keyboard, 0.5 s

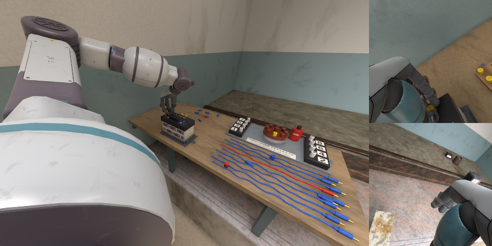R 678 138 -72, 0 100 0, 94 0 33, 119, tips 21 -14 152, 30 130 154, 6 130 155. L -98 351 723, -4 100 2, 78 4 -63, 7, tips 21 -43 153, 34 -68 154, 8 -71 154. Base. Head 70 31. Camera 497, 0 52 86, 100 0 0

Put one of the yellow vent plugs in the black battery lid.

L> z5 thumb 0 7 1 index 0 -6 1 middle 0 -6 1
